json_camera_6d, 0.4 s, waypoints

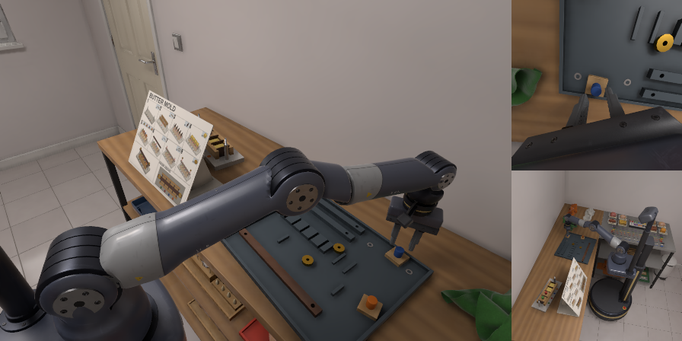R 377 184 751, 1 82 57, -89 -26 38, 33. Base. Camera 649, 0 -82 -57
{"arm": {"position": [0.377, 0.184, 0.751], "rotation": [-0.462, 0.508, -0.727, -0.887, -0.260, 0.382], "gripper": 0.033}, "base": [0.000, 0.000, 0.000]}

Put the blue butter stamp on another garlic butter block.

{"arm": {"position": [0.377, 0.211, 0.769], "rotation": [-0.470, 0.505, -0.724, -0.883, -0.265, 0.388], "gripper": 0.033}, "base": [0.000, 0.000, 0.000]}
